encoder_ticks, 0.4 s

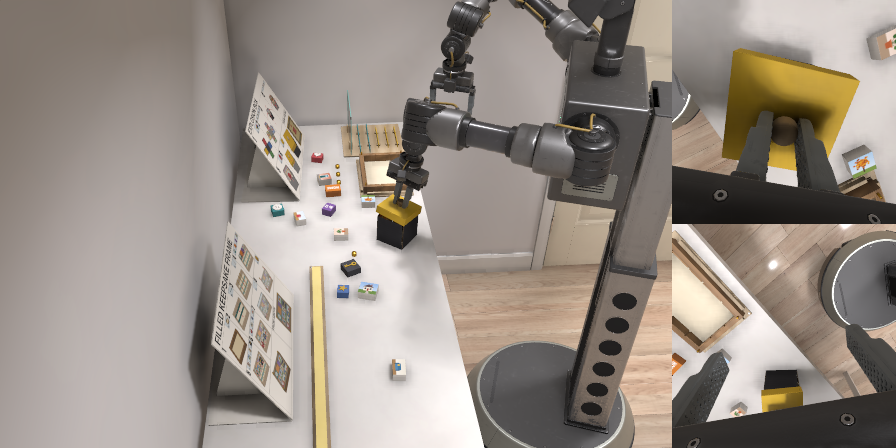R joints 120 38 -116 125 -72 16 -90, 441 -261 312, -1 0 -100, -99 11 1, 102. L joints 90 -8 -114 78 -71 -4 69, 530 -4 129, 16 9 -98, 94 -32 12, 20. Torso joints 829. Base. Camera 182 1648 1321, 25 -76 -60, -95 -30 -2
3412,2481,728,3469,1234,2227,1025,102,3073,1960,749,2939,1242,1998,2831,20,829,0,0,2048

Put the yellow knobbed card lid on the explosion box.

3412,2480,728,3468,1234,2227,1024,102,3066,1975,749,2905,1256,2027,2784,12,829,0,0,2048
